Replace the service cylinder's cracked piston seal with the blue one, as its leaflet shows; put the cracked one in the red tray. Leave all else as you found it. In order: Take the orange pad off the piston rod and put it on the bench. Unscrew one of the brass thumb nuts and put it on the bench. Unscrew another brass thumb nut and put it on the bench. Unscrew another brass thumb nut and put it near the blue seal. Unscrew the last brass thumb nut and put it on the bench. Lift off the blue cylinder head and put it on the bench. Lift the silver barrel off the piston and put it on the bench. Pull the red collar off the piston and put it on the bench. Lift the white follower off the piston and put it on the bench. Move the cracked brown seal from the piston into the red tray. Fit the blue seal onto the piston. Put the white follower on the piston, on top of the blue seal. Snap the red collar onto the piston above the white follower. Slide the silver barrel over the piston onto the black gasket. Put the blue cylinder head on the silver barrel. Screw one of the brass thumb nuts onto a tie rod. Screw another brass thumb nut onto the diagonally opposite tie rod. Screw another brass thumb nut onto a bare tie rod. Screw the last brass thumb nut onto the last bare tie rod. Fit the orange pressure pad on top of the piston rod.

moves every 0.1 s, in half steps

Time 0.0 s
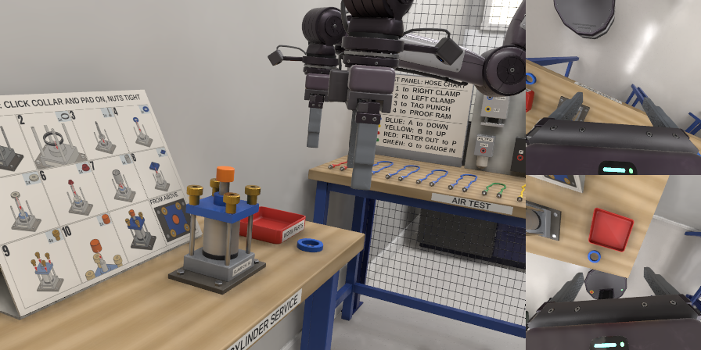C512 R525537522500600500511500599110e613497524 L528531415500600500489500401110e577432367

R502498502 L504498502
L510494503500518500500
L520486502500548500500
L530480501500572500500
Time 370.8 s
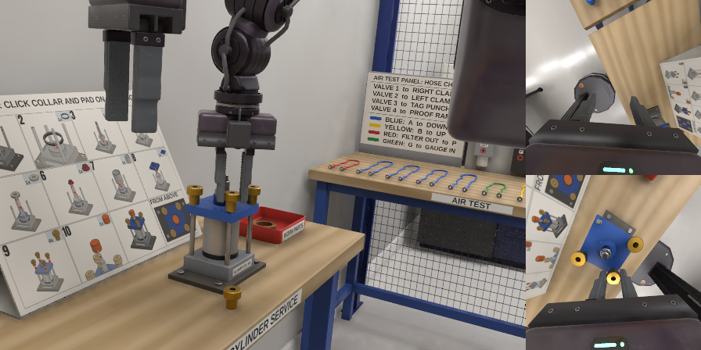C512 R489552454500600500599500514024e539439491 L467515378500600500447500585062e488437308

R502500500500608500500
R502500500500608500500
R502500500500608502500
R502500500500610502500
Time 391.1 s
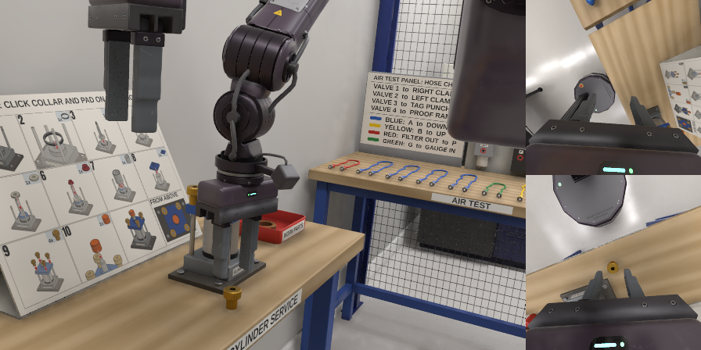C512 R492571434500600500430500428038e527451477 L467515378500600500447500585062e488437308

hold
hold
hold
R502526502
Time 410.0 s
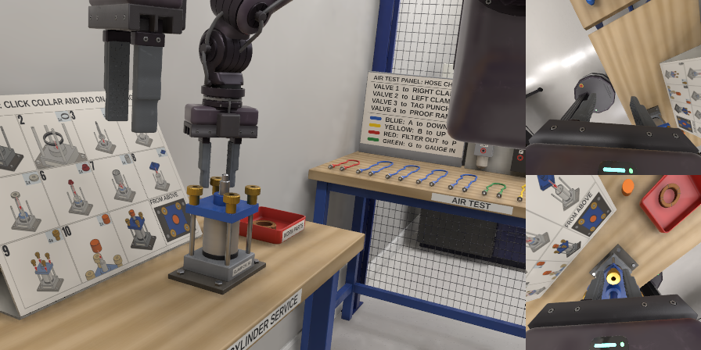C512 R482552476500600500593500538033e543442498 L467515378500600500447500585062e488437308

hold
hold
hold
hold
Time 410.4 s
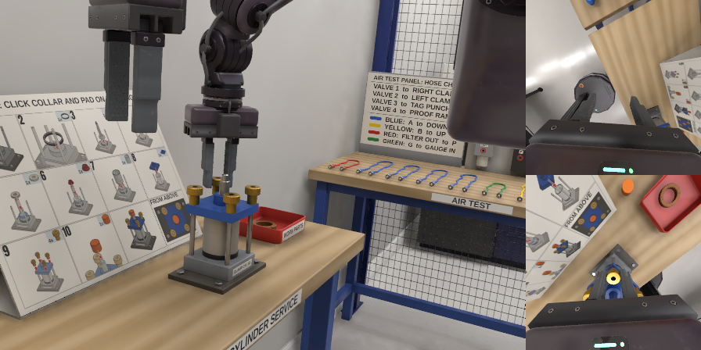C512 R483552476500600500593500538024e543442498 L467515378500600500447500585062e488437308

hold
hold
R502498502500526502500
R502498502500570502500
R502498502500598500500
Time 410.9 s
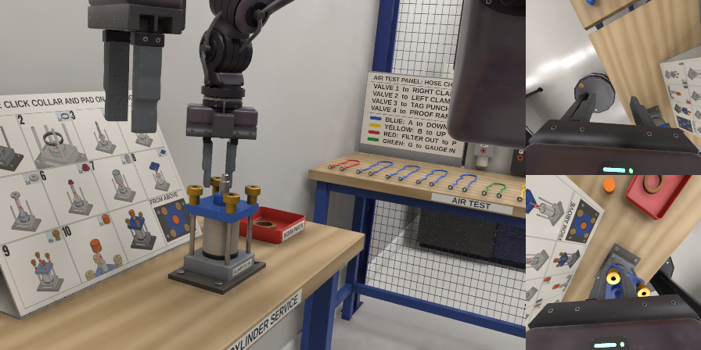C512 R483552476500600500599500514024e544444500 L467515378500600500447500585062e488437308

R502498502500606500500
R502498500500608500500
R502498500500610500500
R502498500500610500500
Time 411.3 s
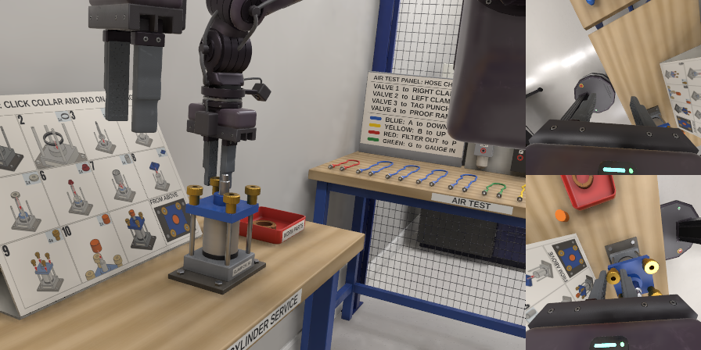C512 R483552476500600500577500436024e545450503 L467515378500600500447500585062e488437308

R502498502500608500500
R502498502500608502500
R502498502500608500500e501520506
R502498502500608500500e496514500
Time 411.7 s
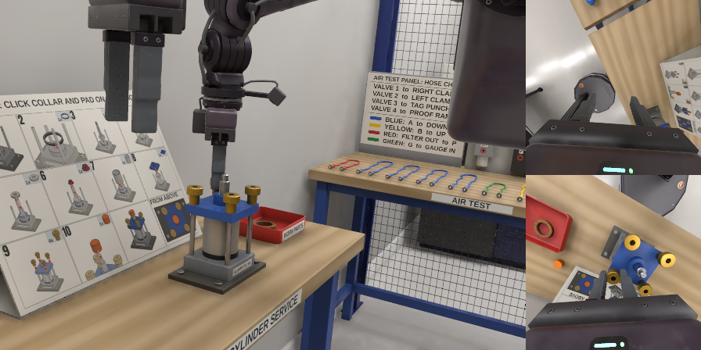C512 R483552476500600500494500400024e546456506 L467515378500600500447500585062e488437308

R502498502500608500500e498506500
R502498502500610500500e496496496
R502498502500610500500e498498498
R502498502500608500500e496496496
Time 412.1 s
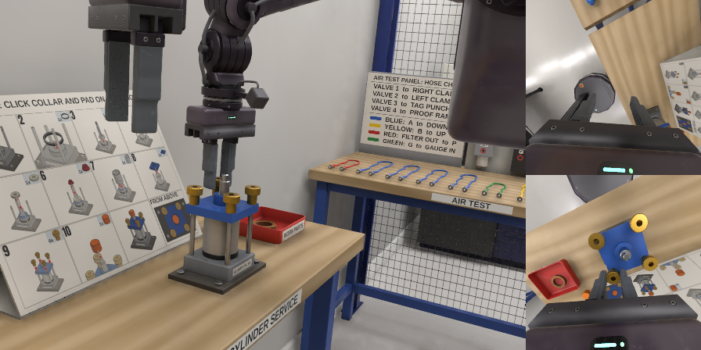C512 R483552476500600500422500437024e546456506 L467515378500600500447500585062e488437308

R502500502500608500500
R502500502500608500500e496504498
R502500502500608500500e496496496
R502500502500608500500e496496496
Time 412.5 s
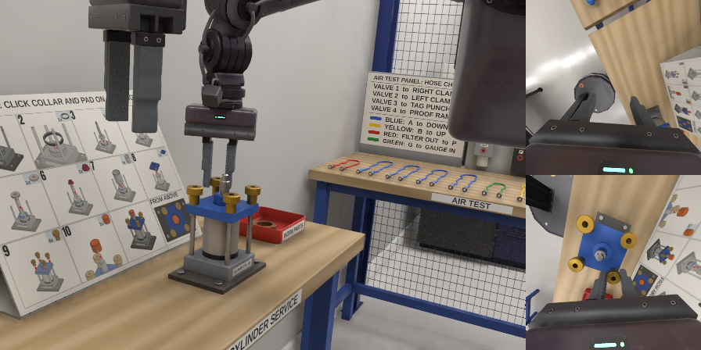C512 R483552476500600499401500515024e546456506 L467515378500600500447500585062e488437308

R502500502500610500500e496506498
R502500502500608500500e496498496
R502500502500608500500
R502500502500608500500e496504498
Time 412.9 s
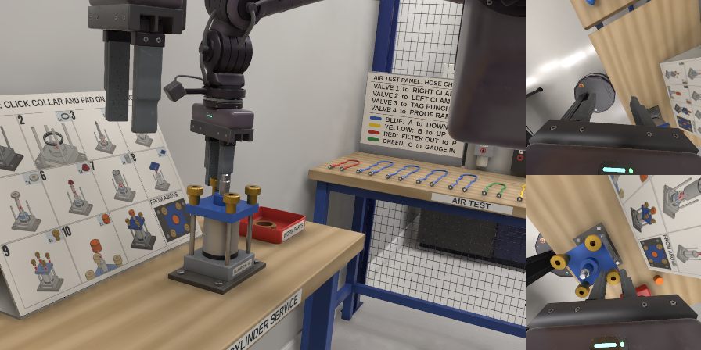C512 R482552476500600500436500577024e546457506 L467515378500600500447500585062e488437308

R502500502500610500500e494500495
R502500502500602500500e496494496
R502500502500588500500
R502500502500562500500e496506498
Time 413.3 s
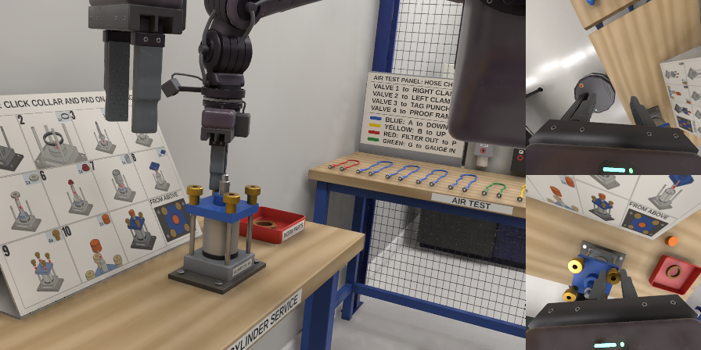C512 R482552476500600500513500599024e546457506 L467515378500600500447500585062e488437308

R502500502500530500500
hold
hold
R502500502500498500510
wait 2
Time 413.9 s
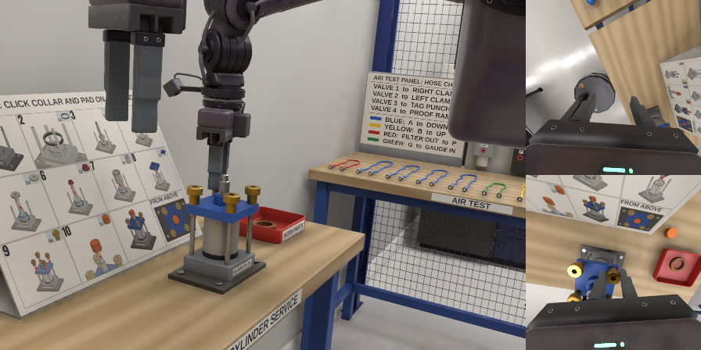C512 R482552476500600500521500598024e546457506 L467515378500600500447500585062e488437308

hold
hold
R504498498
R506498499500492500500
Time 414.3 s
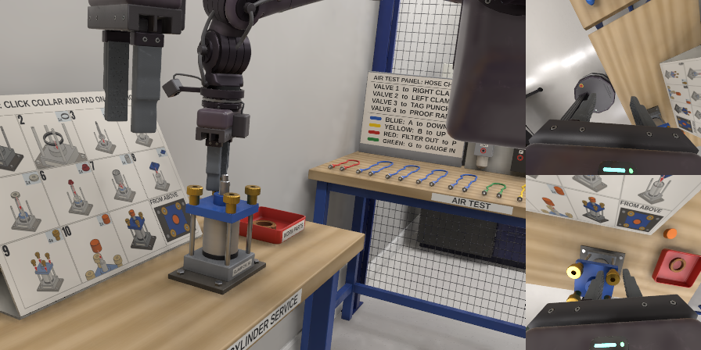C512 R482552477500600500521500598034e546457506 L467515378500600500447500585062e488437308

R504498500500454500500
R504498500500412500500e493482489
R504498500500394500500
R502498500500392500500e493472485
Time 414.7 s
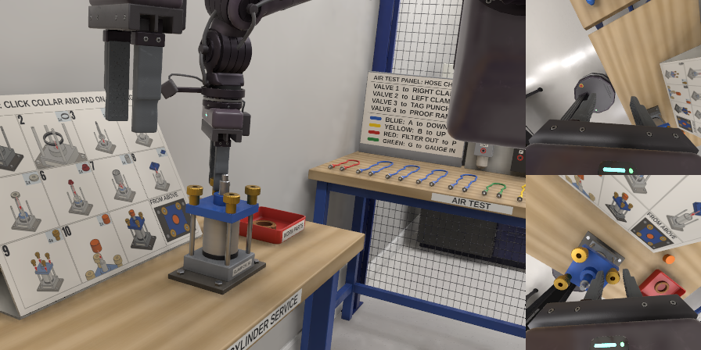C512 R482552477500600500476500597034e545453505 L467515378500600500447500585062e488437308

R502500500500392500500
R504498500500392500500
R504498500500392500500e493474483
R502498500500392502500e495480488
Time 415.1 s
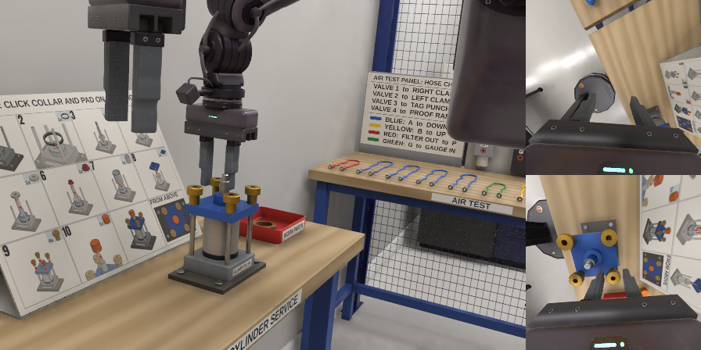C512 R482552476500600500408500538034e544447502 L467515378500600500447500585062e488437308

R502498500500390500500
R504500500500392500500e496502498
R504498500500392500500e500506502
R504498502500392500500e498504500
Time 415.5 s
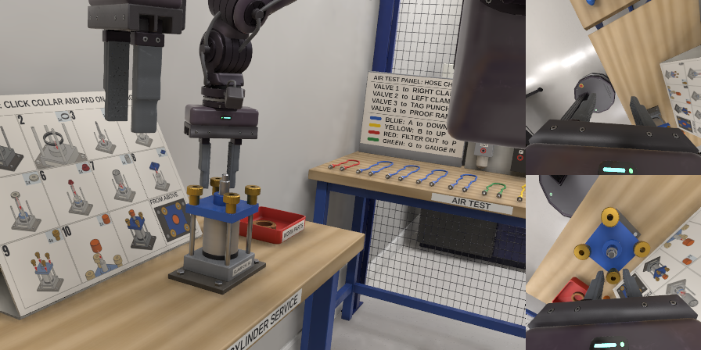C512 R483552476500600500410500457034e544446501 L467515378500600500447500585062e488437308

R502498500500392500500e496504498
R502498500500392502500
R504500500500390502500e498500498
R504498500500392500500e498504500
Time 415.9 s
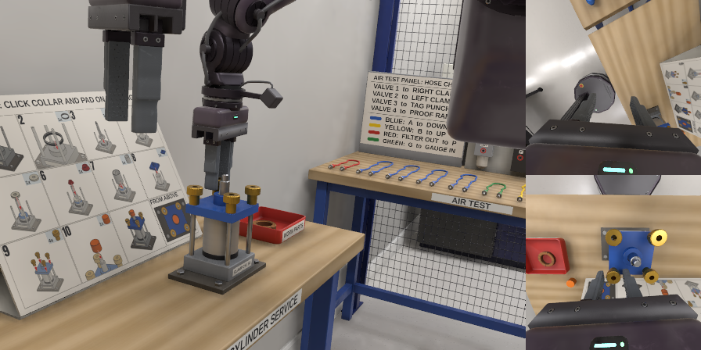C512 R482552476500600500472500404034e544445501 L467515378500600500447500585062e488437308

R502498502500392500500e496508500
R502498502500392500500e496508500
R504500500500392500500e496502498
R504500500500390500500e496500496
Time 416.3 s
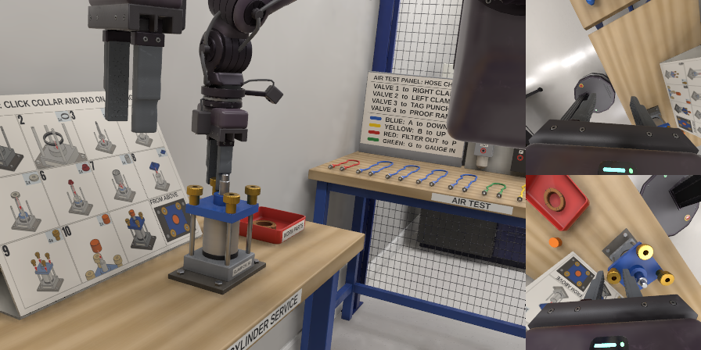C512 R482552477500600500552500414034e544446501 L467515378500600500447500585062e488437308

R502498500500390500500e496504498
R502498500500392500500
R504498500500392502500e498504500
R504498500500394500500
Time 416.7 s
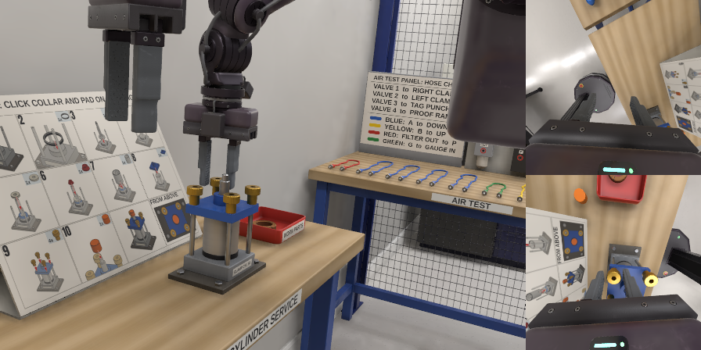C512 R482552476500600500598500481034e544445501 L467515378500600500447500585062e488437308

R504498502500406500500
R502498500500422500500
R504500500500454500500
R502498500
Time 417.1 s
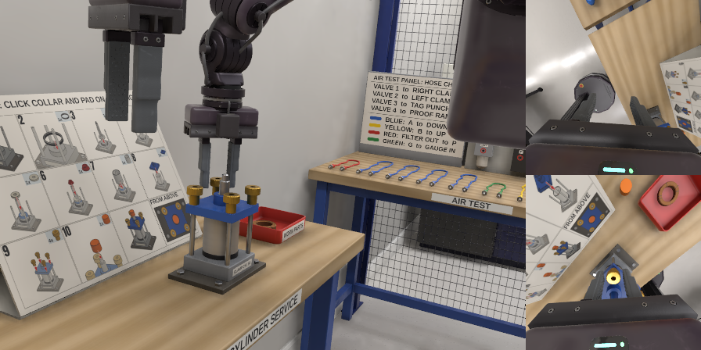C512 R482552476500600500593500537034e544442498 L467515378500600500447500585062e488437308

R504498500500498500500
hold
R504500502500500500466
hold
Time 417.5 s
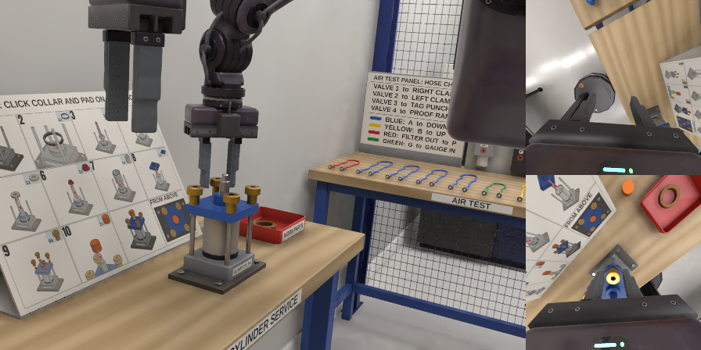C512 R483552477500600500592500538034e544442498 L467515378500600500447500585062e488437308

R502498500
hold
hold
hold
